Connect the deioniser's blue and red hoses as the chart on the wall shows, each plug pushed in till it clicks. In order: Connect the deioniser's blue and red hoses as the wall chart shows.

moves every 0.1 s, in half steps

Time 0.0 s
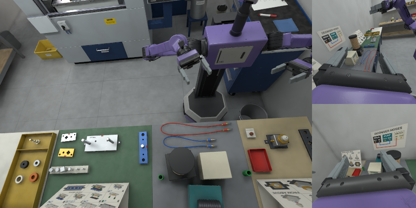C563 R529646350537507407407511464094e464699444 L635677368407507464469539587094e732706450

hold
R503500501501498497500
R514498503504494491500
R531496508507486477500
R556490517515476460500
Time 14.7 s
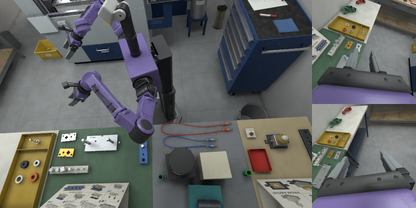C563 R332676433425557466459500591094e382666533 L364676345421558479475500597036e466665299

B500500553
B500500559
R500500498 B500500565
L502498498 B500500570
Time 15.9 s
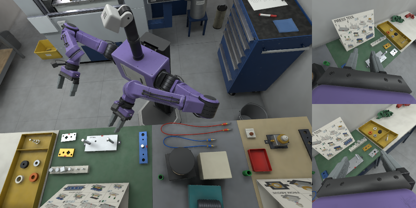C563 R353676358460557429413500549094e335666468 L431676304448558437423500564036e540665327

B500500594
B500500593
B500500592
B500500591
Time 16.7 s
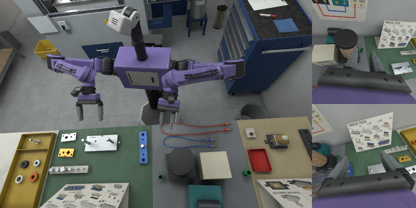C563 R400676315499557418400500501094e332666404 L493676306484558420402500519036e578665378

B500500575
B500500570
B500500565
B500500559
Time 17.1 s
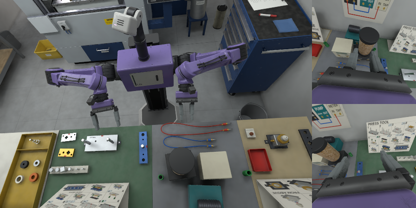C563 R423676306515557419402500482094e339666379 L517676315500558418400500499036e586665403

R498500501 B500500554
L497500499 B500500548
B500500541
R498500501500502500500 B500500534
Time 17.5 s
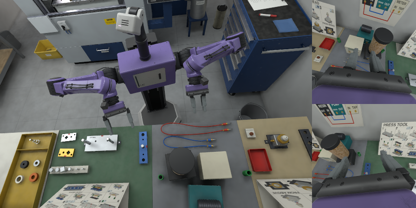C563 R440676302526557422405500468094e347666363 L532676324512558419401500486036e588665420

B500500527
R498500501 B500500520
B500500512
R498500501 L497500499 B500500506
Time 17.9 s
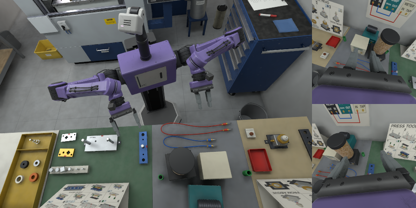C563 R448676302530557424407500463094e351666356 L538676329517557420402500480036e588665428

hold
hold
hold
hold
hold
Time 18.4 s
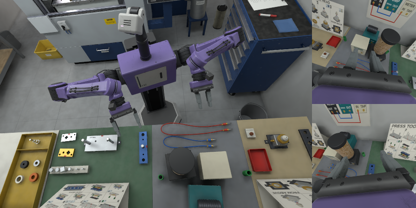C563 R448676302530557424407500463094e351666356 L538676329517558420402500479036e588665428

R500508500e500510500 L500508500e500510500
R500524500e500524500 L500524500e500524500
R500544500e500542500 L500544500e500542500
R500560500e498554501 L500560500e502554499
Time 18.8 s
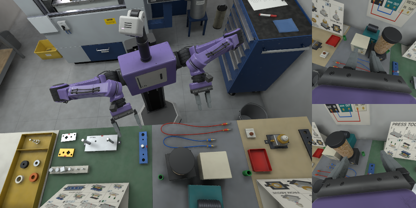C563 R448681302530557424407500463094e351669356 L538681329517558420402500479036e588668428

R500566500e498558499 L500566500e502558499
R500560500e498556501 L500560500e502556499
R500556500e500554500 L500556500e500554500
R500552500e500554500 L500552500e500554500
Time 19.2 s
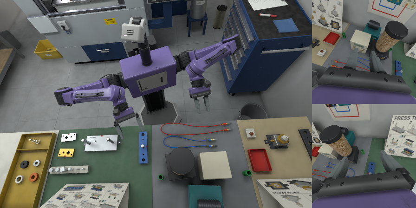C563 R448691302530557424407500463094e351679356 L538691329517557420402500479036e589677428

R500550500e500554500 L500550500e498552501
R500542500e502550501 L500542500e498550501
Re502534501
hold
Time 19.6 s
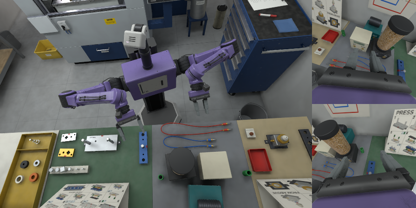C563 R448698301530557424407500463094e351687356 L538698328517558420402500479036e588686428

hold
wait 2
L500502500
hold
E507500
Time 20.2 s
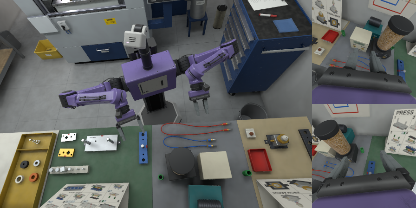C563 R448698301530557424407500463094e351687356 L538698329517558420402500479036e588686428

E529499
E562498
E597497
E622497
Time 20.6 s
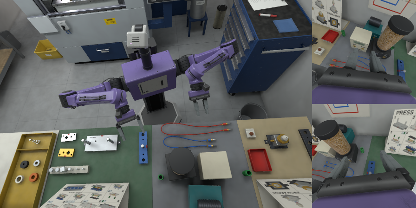C563 R448698302530557424407500463094e351687356 L538698329517558420402500479036e588686428

E632496
E622497
E595497
E558498
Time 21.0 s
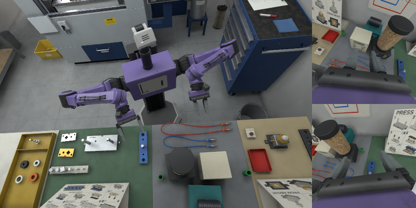C563 R448698302530557424407500463094e351687356 L538698329517558420402500479036e588686428

hold
hold
hold
hold
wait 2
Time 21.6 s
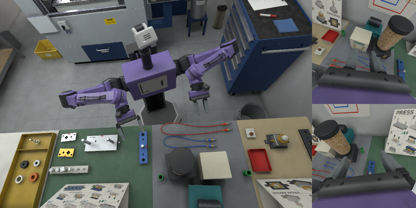C563 R448698302530557424407500463094e351687356 L538698329517558420402500479036e588686428

R513518480500498500494 L494524485500502500494
R526536460500496500484 L488550471498504499485
R542558434500494500500 L482580454496504498500
R553568419500494500490 L480598441496506500491
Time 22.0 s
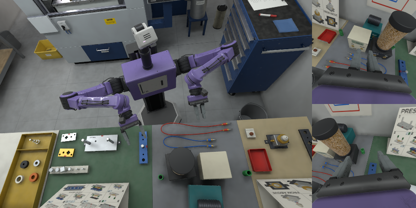C563 R452704295532557425408500461068e353687353 L536706324516556419402500481012e588686425

R557574412500494500500 L477606437496506500500
R559576412500492500491 L475610437496508500495
R558580413 L478610436496508500500
R555584416498492499494 L479610434496508500495
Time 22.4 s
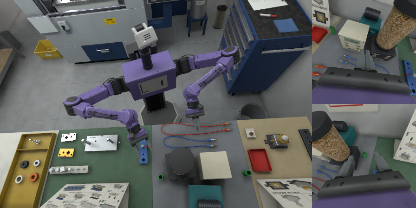C563 R462716280534558426409500458053e361687345 L532724313513555417401500485000e588688416

R550592420498494499500 L482606433496506500500
R547596425498494499497 L485604435
R539600437500494500500 L489598437
R532600449 L494592440497502501500
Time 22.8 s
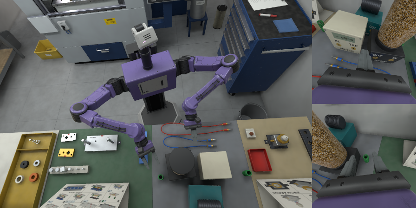C563 R470732268536558427411500455050e370691336 L530741302511554416401500487000e585691403

R522602464 L498582444
R517602473 L500568454
R511596479 L501544469
R509584484
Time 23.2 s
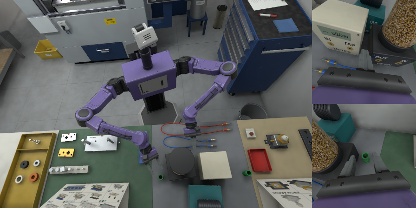C563 R473749263537558427411500454050e375697331 L530752294511553416401500487000e583696395

R503556490
hold
R500506500
hold
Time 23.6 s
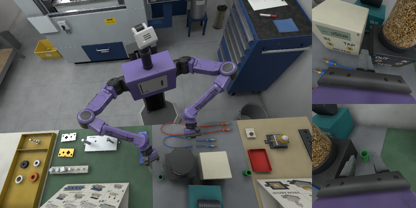C563 R473754262537558427411500454050e376700329 L530752294511553416401500487000e583696394

hold
hold
R507516488 L501506482504500500500
R513534475 L502514462511500501500
R520554463 L501520444515500501500
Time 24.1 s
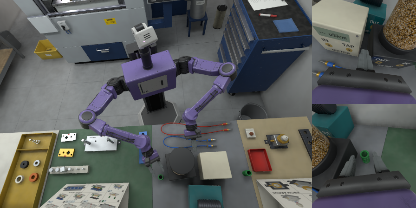C563 R474757260537558427411500454050e378701328 L530754291511556418401500487000e582696392

R520560459499500497500 L502524437517500502500
R518556462 L502522442515500501500
R516546470 L503520449511500501500
R512534477500500500500 L503518461506498501500
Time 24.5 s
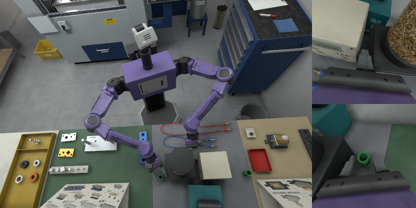C563 R478766254538557427411501454050e383707325 L530757281510562422401500487000e577697385

R509524484500500500460 L505514471
R506514489500500500460 L510510482502492501500
R500506496500500500460 L516504491500488500500
R492496498500500500490 L519500499500486500500
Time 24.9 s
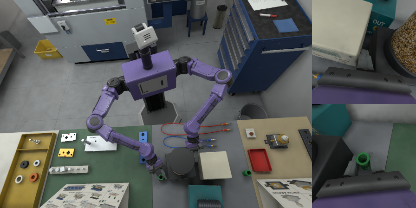C563 R479768252538557427411500454035e386708324 L532759278513563424401500483000e574698382

R481490497500500500490 L521502500500486500500
R470488493500500500490 L523500499
R468490492 L530500500500492500500
R474502493 L534500500
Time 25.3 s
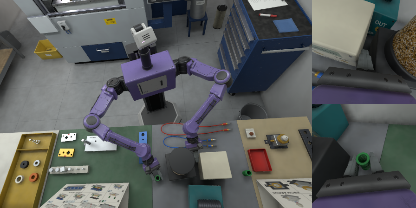C563 R473767251538557427411501454035e382708326 L532759278517563424402501479000e574697381

R486512497499500502515 L539500499
R496512498 L542500498
R502504501 L544500494
R500482513 L545500492
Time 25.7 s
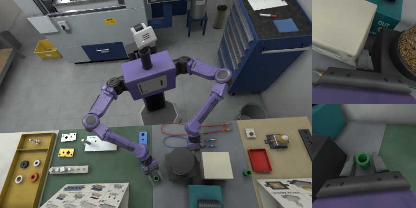C563 R471768251538557427411500454050e381708326 L536759279516563424402500479000e575697383

R489460528 L541502492
R480436541 L538502493
R477424547 L538502493
R478414545 L541502491
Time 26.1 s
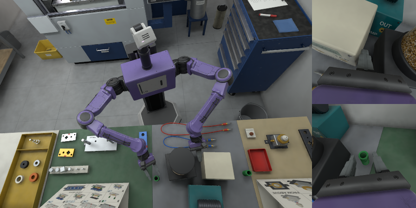C563 R467758258538556427411500454050e375704329 L537759279515564424402500480000e577698384

R485406540502500501500 L546502491
R490392535 L549502490
R493380535502500501497 L542502493
R487378545502496501500 L536502492
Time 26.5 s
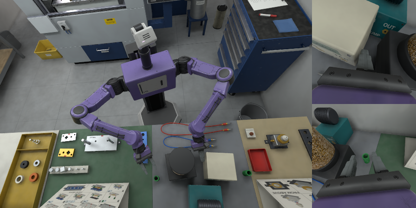C563 R464740264538557427411501454047e368697335 L541759279516564424402500480000e578698386

R482388563502492501493 L530502491
R476418590502484501500
R476448607500480500496
R476476607499480502500
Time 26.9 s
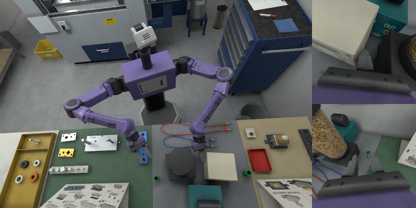C563 R460726279544556430415501447036e358694344 L542759278516564424402500479000e578698386

R482490592501482503500
R491498559501488503500
hold
hold
